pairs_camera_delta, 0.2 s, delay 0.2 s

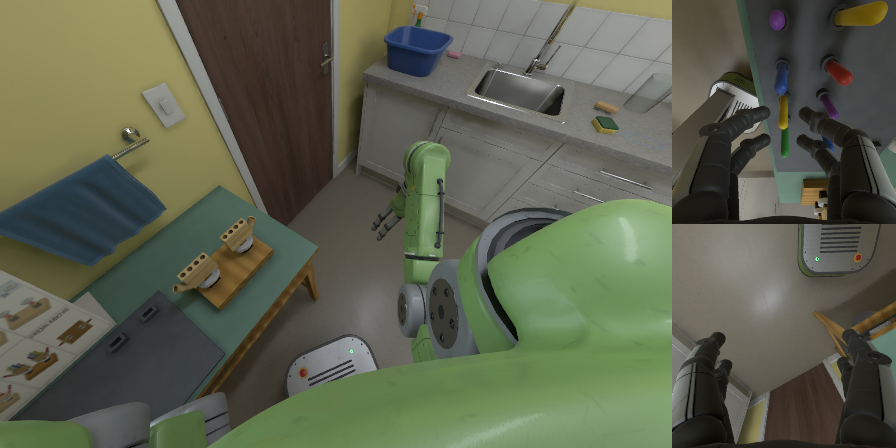R 195 3 696, 0 55 84, -93 30 -20, 126, tips 18 -74 147, 18 74 147, -18 74 147, -18 -74 147. L -589 568 434, 16 36 92, -79 -52 34, 31, tips 19 24 147, 18 -24 147, -18 -24 147, -18 24 147. Base. Camera 802, 0 -55 -84

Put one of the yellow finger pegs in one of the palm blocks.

R: position x=+0 y=+0 z=+0 index index_x=+0 index_y=+0 index_z=+0 middle middle_x=+0 middle_y=+0 middle_z=+0 ring ring_x=+0 ring_y=+0 ring_z=+0 | L: position x=+1 y=-2 z=+1 rotation rx=-0.1 ry=+0.0 rz=+0.0 grip=+1 thumb thumb_x=+0 thumb_y=+0 thumb_z=+0 index index_x=+0 index_y=+0 index_z=+0 middle middle_x=+0 middle_y=+0 middle_z=+0 ring ring_x=+0 ring_y=+0 ring_z=+0 | base forward=+0 left=+0 turn_left=+0.0
